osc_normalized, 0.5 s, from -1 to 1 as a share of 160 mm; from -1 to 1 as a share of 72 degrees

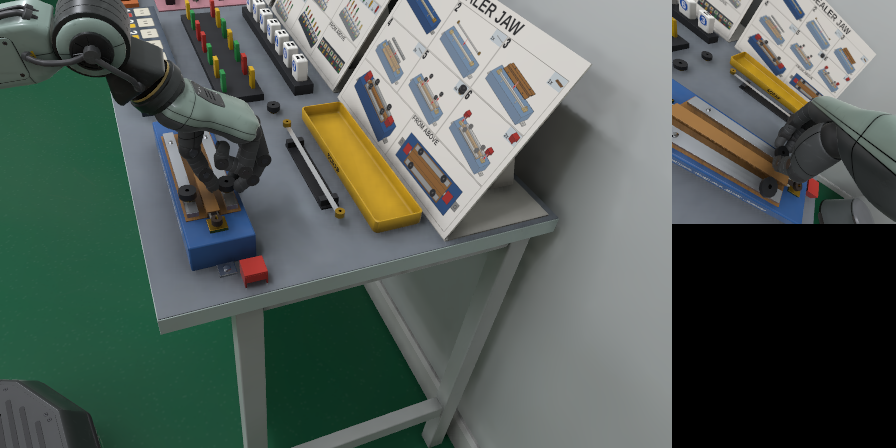R 580 -110 879, 0 0 -100, 99 -15 0, 14, tips 19 40 148, 30 72 149, 8 75 150, -14 52 67. Base. Camera 375 -690 1361, 42 60 -68, 86 -51 7

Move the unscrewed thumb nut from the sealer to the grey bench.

[-0.003, -0.010, -0.003, -0.001, 0.000, 0.443, 1.00, 0.011, 0.052, -0.026, -0.004, -0.025, -0.008, -0.001, -0.021, -0.014, 0.000, 0.000, 0.000, 0.000, 0.000, 0.000]
